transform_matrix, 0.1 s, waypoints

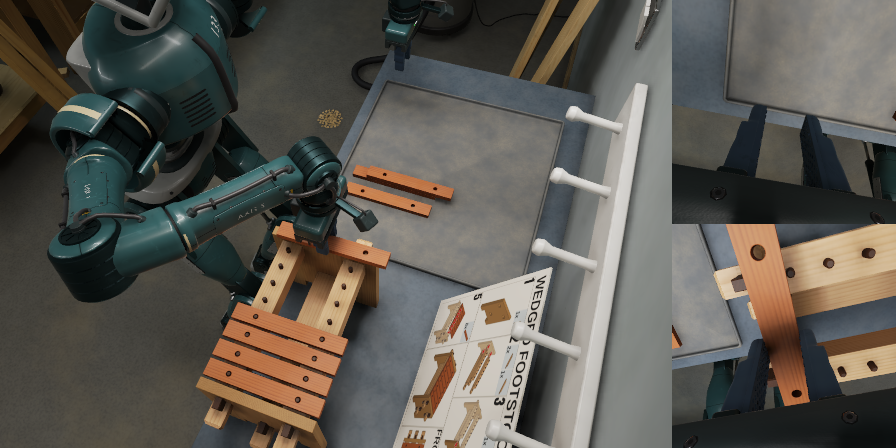R 433 -201 1064, 0 0 -100, 1 -100 0, 27. L 401 322 997, 0 1 -100, -3 -100 -1, 30. Base. Camera 663 -594 1863, -24 46 -86, 93 37 -7
right matrix: 1.000 0.009 0.002 0.433 0.009 -1.000 0.000 -0.201 0.002 0.000 -1.000 1.064; gripper: 0.027
left matrix: 1.000 -0.030 -0.001 0.401 -0.030 -1.000 0.010 0.322 -0.002 -0.010 -1.000 0.997; gripper: 0.030
base: 0.000 0.000 0.000

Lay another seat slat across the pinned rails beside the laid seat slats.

right matrix: 1.000 -0.015 0.002 0.417 -0.015 -1.000 0.000 -0.280 0.002 0.000 -1.000 1.062; gripper: 0.000
left matrix: 1.000 -0.030 -0.001 0.401 -0.030 -1.000 0.011 0.321 -0.001 -0.011 -1.000 0.997
